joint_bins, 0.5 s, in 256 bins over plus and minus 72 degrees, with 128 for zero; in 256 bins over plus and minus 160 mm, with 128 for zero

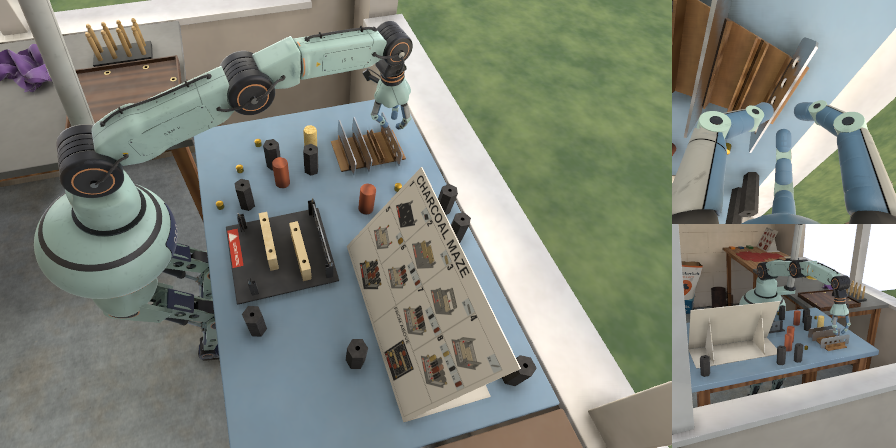R joints -9 59 26 -2 77 8, 704 107 92, 14 1 -99, 99 1 14, 26, tips 0 -21 147, 18 10 147, -18 10 146. Torso joints 238. Base. Camera 321 -721 932, 14 53 -84, 97 -24 1

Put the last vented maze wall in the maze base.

129 131 126 129 128 126 47 128 128 128 128 128 128 128 128 128 128 128 128 128
